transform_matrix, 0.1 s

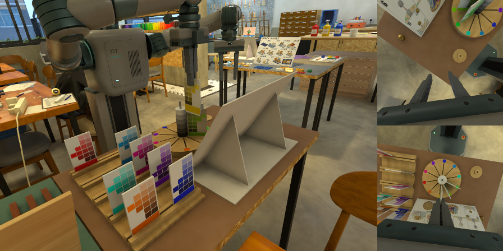R 586 -28 253, -1 0 -100, 1 100 0, 3. L 502 305 190, 0 0 -100, -72 -70 0, 52. Base. Camera 1090 -546 431, -65 63 -43, 71 70 -6
right matrix: -1.000 0.012 -0.008 0.586 0.012 1.000 -0.004 -0.028 0.008 -0.005 -1.000 0.253; gripper: 0.003
left matrix: 0.698 -0.716 -0.002 0.502 -0.716 -0.698 0.001 0.305 -0.002 0.001 -1.000 0.190; gripper: 0.052
base: 0.000 0.000 0.000

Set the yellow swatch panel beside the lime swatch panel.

right matrix: -1.000 0.011 -0.004 0.583 0.011 1.000 0.001 -0.028 0.004 0.001 -1.000 0.188; gripper: 0.000
left matrix: 0.698 -0.716 -0.002 0.503 -0.716 -0.698 0.001 0.304 -0.003 0.001 -1.000 0.190
